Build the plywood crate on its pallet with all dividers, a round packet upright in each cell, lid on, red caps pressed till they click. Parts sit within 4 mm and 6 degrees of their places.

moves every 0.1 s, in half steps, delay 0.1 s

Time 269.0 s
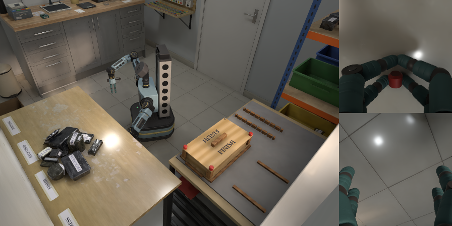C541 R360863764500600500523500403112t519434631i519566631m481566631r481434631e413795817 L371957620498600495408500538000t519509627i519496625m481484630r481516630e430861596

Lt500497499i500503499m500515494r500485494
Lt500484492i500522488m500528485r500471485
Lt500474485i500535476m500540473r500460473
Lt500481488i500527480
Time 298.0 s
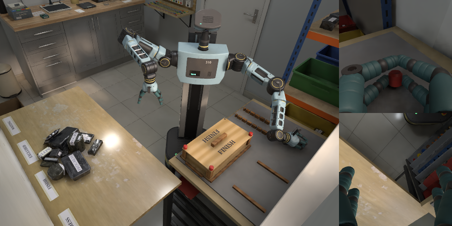C541 R478711520500600500600500495112t519434631i519566631m481566631r481434631e441643585 L707751482593534513514500401000t519508626i519497624m481485630r481515630e666693540

Lt500507503i500490504m500508497r500493497
Lt500510504i500485505m500502499r500498499
Li500487505
Lt500495498i500507497m500517493r500482493
L499498504t500480490i500527485m500532482r500467482
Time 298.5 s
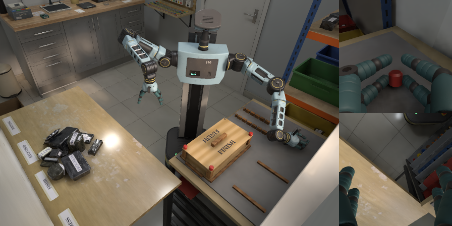C541 R478711520500600500600500495112t519434631i519566631m481566631r481434631e441643585 L707751482593534513514500401016t519517630i519485628m481484630r481517630e666693540

Lt500474485i500536475m500540472r500460472
Lt500482489i500526481
Lt500489494i500516489m500534479r500467479
Lt500495498i500508496m500526487r500475487
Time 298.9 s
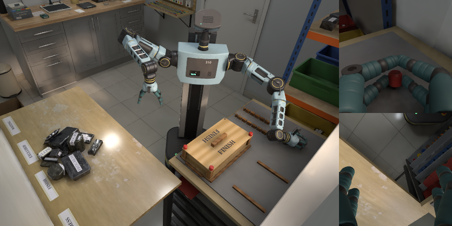C541 R478711520500600500600500495112t519434631i519566631m481566631r481434631e441643585 L707751482593534513514500401000t519508626i519497624m481485630r481515630e666693540

Lt500502501i500499501m500517493r500484493
Lt500508503i500490504m500508497r500493497
Lt500511504i500485505m500502499r500499499
Lt500505502i500492503m500507497r500493497
Lt500490496i500513494m500524489r500477489
Lt500476487i500531480m500537476r500463477
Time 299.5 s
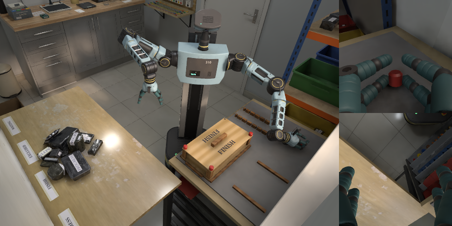C541 R478711520500600500600500495112t519434631i519566631m481566631r481434631e441643585 L707751482593534513514500401014t519516629i519486628m481484630r481516630e666693540

Lt500476486i500533477m500540472r500460473
Lt500485491i500521485m500537474r500462475
Lt500492496i500512493m500530483r500470483
Lt500498499i500504498m500522489r500478489
Lt500504502i500495502m500514494r500487495
Lt500510504i500486506m500504499r500496499
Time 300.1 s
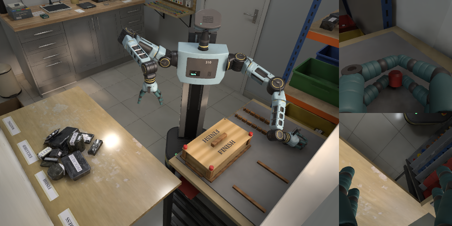C541 R478711520500600500600500495112t519434631i519566631m481566631r481434631e441643585 L707751482593534513514500401000t519508626i519497623m481485630r481515630e666693540

Lt500510504i500485506m500502500r500498500
Lt500498499i500502499m500516493r500484493
Lt500482491i500524486m500532482r500468482
Lt500474485i500536475m500541471r500460472
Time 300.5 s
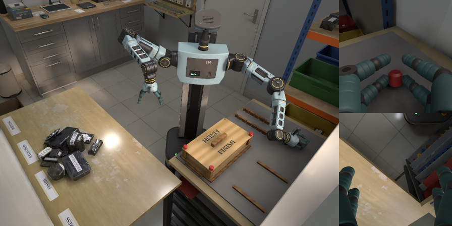C541 R478711520500600500600500495112t519434631i519566631m481566631r481434631e441643585 L707751482593534513514500401009t519514628i519489627m481484630r481516630e666693540

Lt500481489i500527480m500540472
Lt500489494i500517489m500534478r500466479
Lt500495498i500508495m500526486r500473486
Lt500501501i500500501m500518492r500482492
Lt500507503i500491504m500509497r500491497
Lt500511505i500485506m500502500r500498500
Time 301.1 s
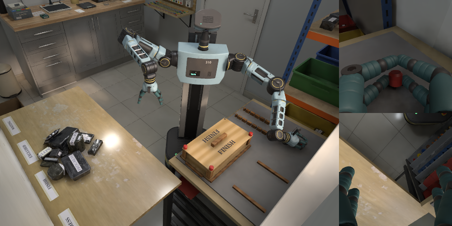C541 R478711520500600500600500495112t519434631i519566631m481566631r481434631e441643585 L707751482593534513514500401000t519509627i519496624m481485630r481516630e666693540

Lt500509503m500502499
Lt500508503i500488504m500499500r500501500
Lt500509501i500488502m500493500r500506500
Lt500511501i500487502m500489500r500510500
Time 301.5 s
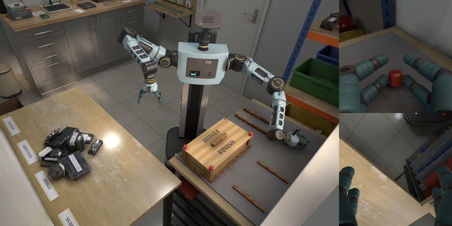C541 R478711520500600500600500495112t519434631i519566631m481566631r481434631e441643585 L707751482593534513514500401022t519520631i519482630m481483631r481518631e666693540

Li500490501m500490500r500510500
L499496501
Lt500501500i500498500
L500494503
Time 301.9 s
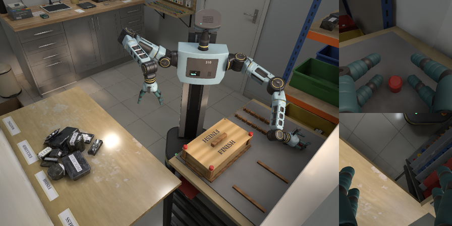C541 R478711520500600500600500495112t519434631i519566631m481566631r481434631e441643585 L707751482593534513514500401042t519529631i519471631m481473631r481527631e666693540

L500492503
L500480503
L499466501t500499500i500501500
L500450503499500501500
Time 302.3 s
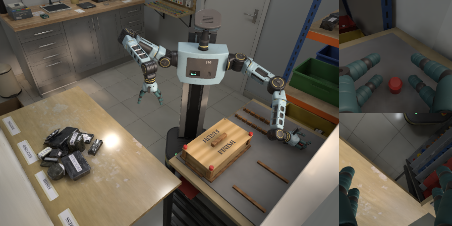C541 R478711520500600500600500495112t519434631i519566631m481566631r481434631e441643585 L707749482593534513514500401042t519529631i519471631m481472631r481528631e667693541

L499442501499498504500
L500452500498494514500
L500470500497490524500
L499486499493486532500
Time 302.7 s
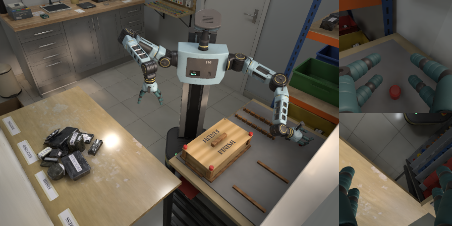C541 R478711520500600500600500495112t519434631i519566631m481566631r481434631e441643585 L707741482591539514515500401041t519528631i519472631m481472631r481528631e669689543

L499494499494486534500
L499498499492486536500
L499500499491486535500
L499500499489486536500
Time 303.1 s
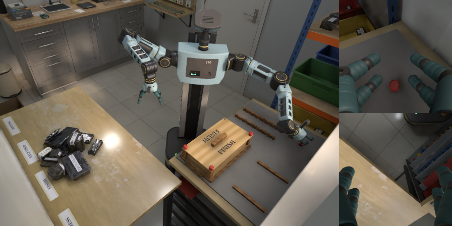C541 R478711520500600500600500495112t519434631i519566631m481566631r481434631e441643585 L707741482579559520524500403040t519528631i519472631m481472631r481528631e670686544

L500500500489486536500
L500500500488486535500
L500500500488486535500
L499500499486486533500
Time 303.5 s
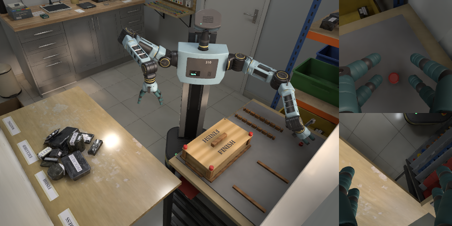C541 R478711520500600500600500495112t519434631i519566631m481566631r481434631e441643585 L706742481563574521532500405040t519528631i519472631m481472631r481528631e671685545

L500500500486486533500
L500500500485486535500
L500500500485486535500
L500500500484486534500
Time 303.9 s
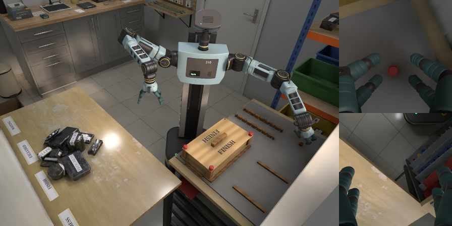C541 R478711520500600500600500495112t519434631i519566631m481566631r481434631e441643585 L706742481548586520539500408040t519528631i519472631m481472631r481528631e672685546

L499500501484486534500
L499500501484486534500
L499500501482486532500
L500502500482486532500
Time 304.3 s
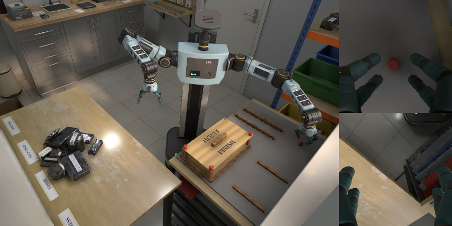C541 R478711520500600500600500495112t519434631i519566631m481566631r481434631e441643585 L705743481528595515546500411040t519528631i519472631m481472631r481528631e673684547

L499502501481486531500
L499502501481486531500
L499502501481486531500
L500500503479486530500
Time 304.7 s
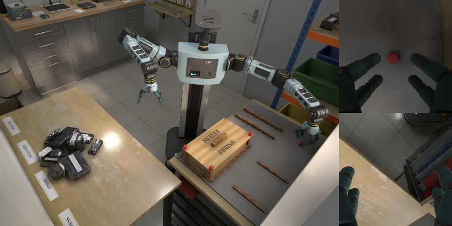C541 R478711520500600500600500495112t519434631i519566631m481566631r481434631e441643585 L705744480510599506553500416040t519528631i519472631m481472631r481528631e674684549

L500502503479486530500
L500502503478486528500
L499504501476486530500
L499504501476486530500
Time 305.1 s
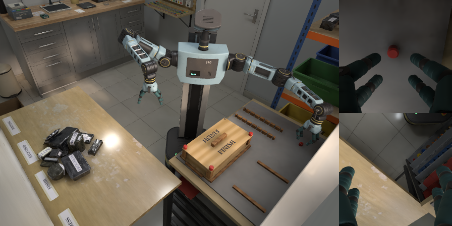C541 R478711520500600500600500495112t519434631i519566631m481566631r481434631e441643585 L705744480493600494560500420040t519528631i519472631m481472631r481528631e676685552

L499502501478486528500
L499502501479486524500
L497500503483488519500
hold
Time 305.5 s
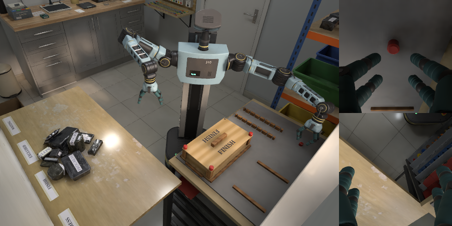C541 R478711520500600500600500495112t519434631i519566631m481566631r481434631e441643585 L704745480477595480567500426040t519528631i519472631m481472631r481528631e679686557

hold
L500498503497500503500
hold
hold
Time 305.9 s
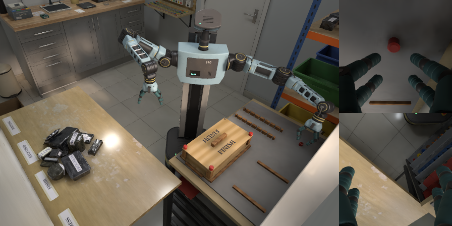C541 R478711520500600500600500495112t519434631i519566631m481566631r481434631e441643585 L704745480475594477568500427040t519528631i519472631m481472631r481528631e679686558

hold
L494508500t500496499i500504499m500504499r500496499
L490516499t500489497i500515496m500515496r500485496
L487528499t500495499i500506499m500506499r500494499
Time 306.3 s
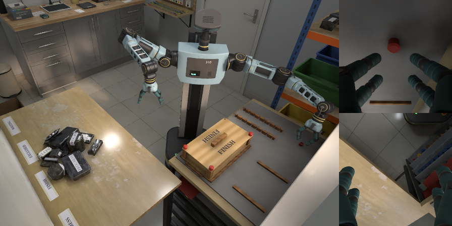C541 R478711520500600500600500495112t519434631i519566631m481566631r481434631e441643585 L704746479474594477568500426033t519524630i519476630m481476630r481524630e679687558

L489532501t500489497i500517495m500517495r500483495
L493532502t500504501i500494502m500494502r500506502
L496526502
L499516501t500507502i500490503r500510503
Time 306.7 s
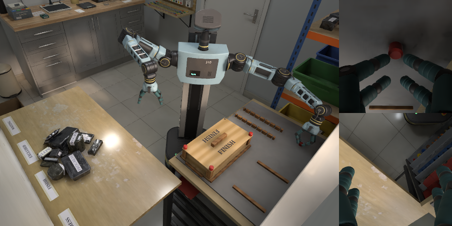C541 R478711520500600500600500495112t519434631i519566631m481566631r481434631e441643585 L703751479474594477568500426021t519520629i519483629m481483629r481517629e679688558

hold
L499500501499500499500
hold
hold
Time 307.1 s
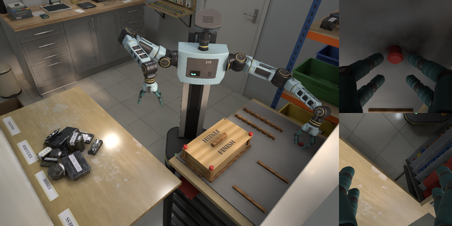C541 R478711520500600500600500495112t519434631i519566631m481566631r481434631e441643585 L703753479475594477568500426033t519525631i519475631m481475631r481525631e678689558

hold
L499500501t500489500i500510500m500511500r500490500
Lt500493498i500511497m500511497r500489497
L499502501t500497500i500504500m500503500r500496500
Lt500496500i500504500m500504500r500496500
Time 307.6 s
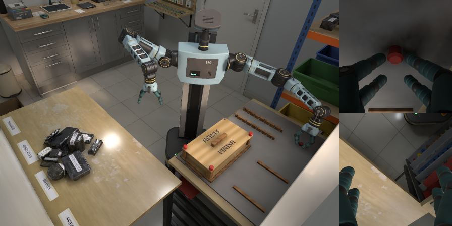C541 R478711520500600500600500495112t519434631i519566631m481566631r481434631e441643585 L703753479475594476568500427020t519518630i519482630m481483630r481517630e678689558

L499502501t500502501i500498501
Lr500497501
Lt500492497i500514495m500512495r500488495
L497498503t500478491i500531485m500527485r500472485
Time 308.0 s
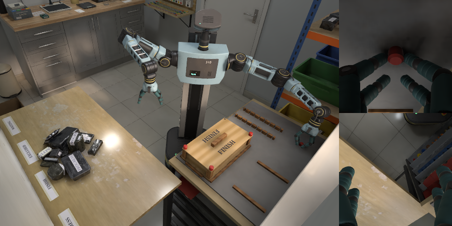C541 R478711520500600500600500495112t519434631i519566631m481566631r481434631e441643585 L703754479475594476568500427022t519519631i519481631m481485631r481515631e678689557

L497496503t500470483i500542471m500538472r500462472
L497492503t500472485i500539474m500528479r500471479
L500478503t500474487i500537476m500526483r500474482
L499462501t500476488i500536477m500524484r500476483
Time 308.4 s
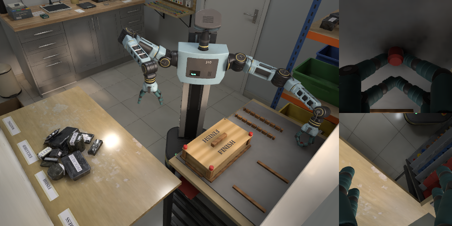C541 R478711520500600500600500495112t519434631i519566631m481566631r481434631e441643585 L702753479475594476568500426015t519515629i519485630m481495626r481505626e679689558

L499434501t500477489i500535479m500523485r500477485
L492410501500502500500m500522485r500478485
L469394496500508500500t500478490i500534480m500522486r500478486
L441392491500516500500r500479486
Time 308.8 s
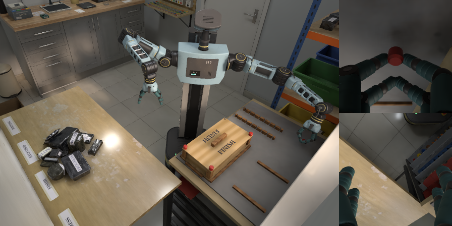C541 R478711520500600500600500495112t519434631i519566631m481566631r481434631e441643585 L702745479475594476568500426015t519515630i519484630m481495626r481505627e680686559

L413402487500524500500t500479490i500533481m500521487r500479487
L393420485500530500500
L376444486501536501500e499484492
L365468490501540501500t500479491i500532482m500520488r500480488
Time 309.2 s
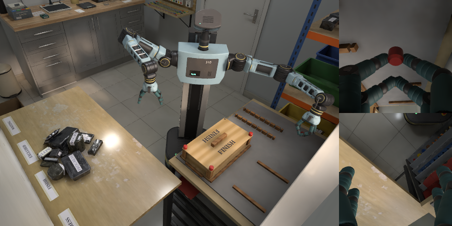C541 R478711520500600500600500495112t519434631i519566631m481566631r481434631e441643585 L690728477473594479559499419015t519516630i519484630m481495627r481505627e680682561

L359484496501542501500
L357494502500544503500t500480491
L355498510500546503500m500519488
L357500517500546503500i500531483m500518489r500481488
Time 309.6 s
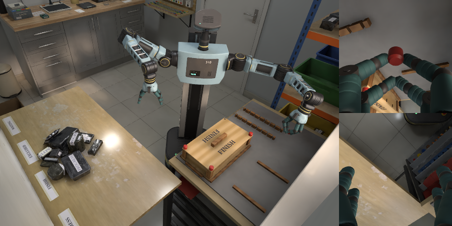C541 R478711520500600500600500495112t519434631i519566631m481566631r481434631e441643585 L665724476469594487536499407015t519516630i519485630m481495627r481505627e680681559

L357500526501546501500
L359500533500546503500t500481492i500530484r500482489
L362500541500546503500
L364500548500546503500
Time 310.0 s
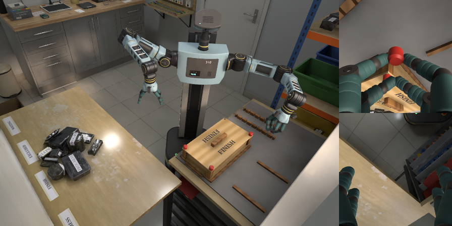C541 R478711520500600500600500495112t519434631i519566631m481566631r481434631e441643585 L645724479467594495514500401015t519516630i519484630m481495627r481505627e678682556

L367500556501546501500
L369500563501544501500
L373500571501544501500i500529484m500517490r500483490
L377500578500544503500e483502471
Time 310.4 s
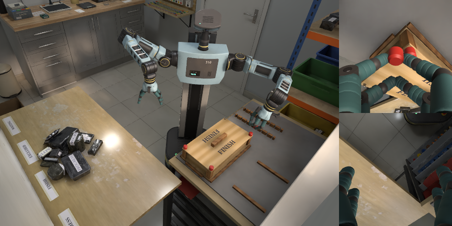C541 R478711520500600500600500495112t519434631i519566631m481566631r481434631e441643585 L623724488467594504488500401015t519516630i519484630m481495627r481505627e677683553

L382500585500544503500t500482492e481498470
L386500589501544501500
L394500593501540501500
L405502589501538501500
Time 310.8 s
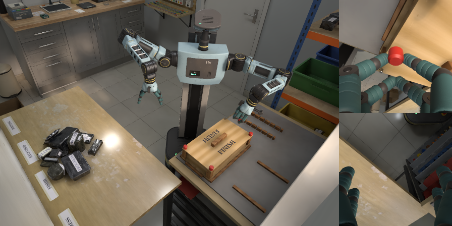C541 R478711520500600500600500495112t519434631i519566631m481566631r481434631e441643585 L601724503469594512462500408015t519516630i519484630m481495627r481505627e673683547

L429506571501528501500
L453510550503520503500
L476510527
hold
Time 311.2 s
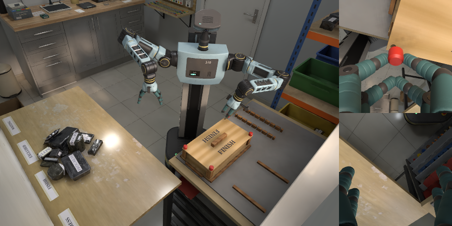C541 R478711520500600500600500495112t519434631i519566631m481566631r481434631e441643585 L590725514472594517448500415015t519516630i519484630m481495627r481505627e670685543

hold
hold
hold
L500508503
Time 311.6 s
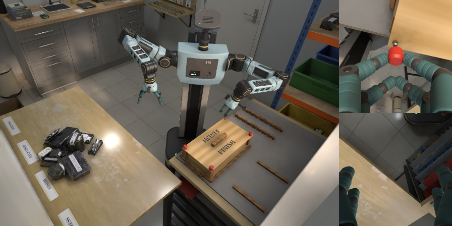C541 R478711520500600500600500495112t519434631i519566631m481566631r481434631e441643585 L589726515471594518447500415015t519516630i519484630m481495627r481505627e670685543

L500516503499500499500
L499522504500500497500
L499522504
L500522503
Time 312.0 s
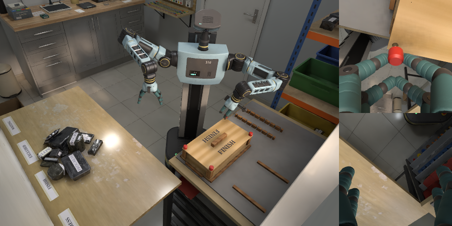C541 R478711520500600500600500495112t519434631i519566631m481566631r481434631e441643585 L589728515472594518447501415015t519516630i519484630m481495627r481505627e670685543

L500518503
L501516501
L501512501
hold
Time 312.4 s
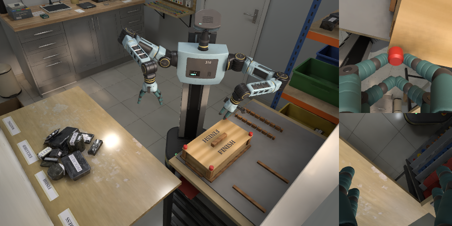C541 R478711520500600500600500495112t519434631i519566631m481566631r481434631e441643585 L589731515472594519447501415015t519516630i519484630m481495627r481505627e670687543

L499504501
hold
hold
hold
Lt500490496i500516493m500509495r500491495
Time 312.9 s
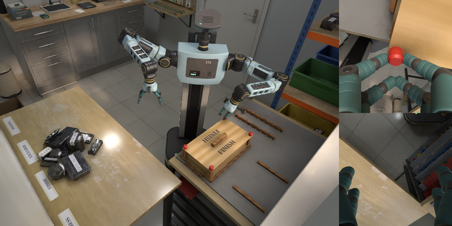C541 R478711520500600500600500495112t519434631i519566631m481566631r481434631e441643585 L589732515472594518447501415015t519516630i519484630m481495627r481505627e670687543

Lt500501500i500501500m500501500r500501500
Lt500502500i500498500m500498500r500502500
Lt500504500i500496500m500496500r500504500
Lt500508500i500492500m500488501r500511501
Lt500509501i500491500m500486503r500513503
Lt500505501i500495500m500487503r500513503
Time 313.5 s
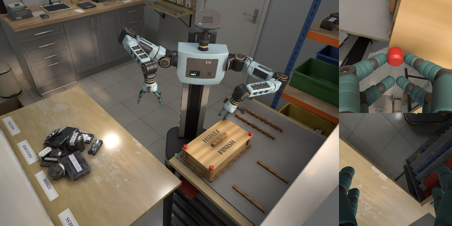C541 R478711520500600500600500495112t519434631i519566631m481566631r481434631e441643585 L589732515472594518447501415024t519520630i519480631m481490627r481510628e670687543

Lt500501501m500491503r500509503
Lm500494501r500506501
Lm500496501
Lr500502500
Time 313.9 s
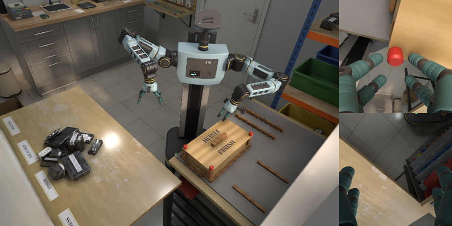C541 R478711520500600500600500495112t519434631i519566631m481566631r481434631e441643585 L589732515472594518447501415034t519525631i519475631m481477631r481523631e670687543

hold
hold
L501488501
L501476501
L500466500
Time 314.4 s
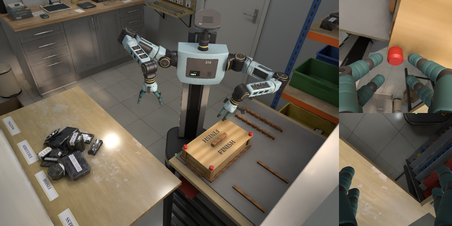C541 R478711520500600500600500495112t519434631i519566631m481566631r481434631e441643585 L589731515472594518447501415034t519525631i519475631m481475631r481524631e670687543

L497464495
L491472484
L484486473
L484498473
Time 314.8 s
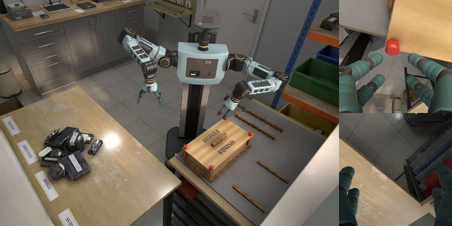C541 R478711520500600500600500495112t519434631i519566631m481566631r481434631e441643585 L587726512472594519447501415034t519525631i519475631m481475631r481524631e668685541

L487506478
L492512491
L496516499
L497520503
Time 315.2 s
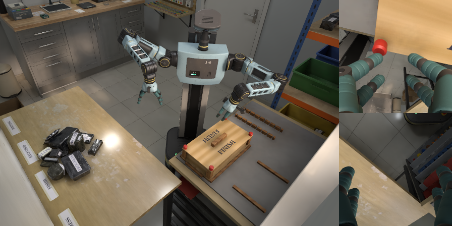C541 R478711519500600500600500495112t519434631i519566631m481566631r481434631e441643585 L586727509472594519447501415034t519525631i519475631m481475631r481524631e666686539

L499522504i500500501
L499526501
L499528501
Li500499503
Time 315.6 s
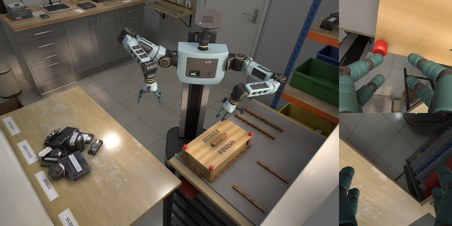C541 R478711520500600500600500495112t519434631i519566631m481566631r481434631e441643585 L586728510474595519447502415033t519525631i519476629m481475631r481524631e665686538

L497526500
Li500499504
Li500498505
hold
